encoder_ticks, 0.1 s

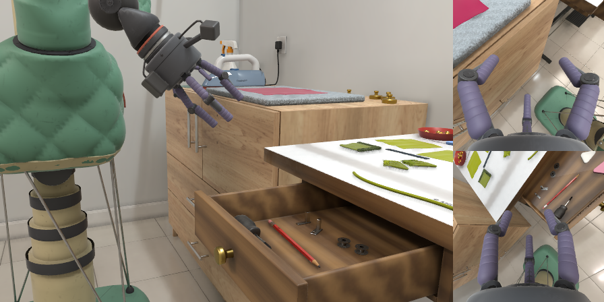R joints 72 -17 63 112 123 40 5, 285 -465 209, 70 -20 -69, -34 -94 -7, 62. L joints 15 16 48 117 136 42 3, 425 65 206, 56 -57 -60, -45 -82 35, 102. Torso joints 235. Camera 16 -1096 295, 39 89 -22, 92 -40 0
2868,1854,2766,3319,3451,2500,2101,62,2215,2227,2598,3382,3598,2522,2079,102,235

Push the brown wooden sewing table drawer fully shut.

2958,1951,2769,3222,3322,2488,2024,22,2215,2226,2598,3384,3598,2521,2079,102,235
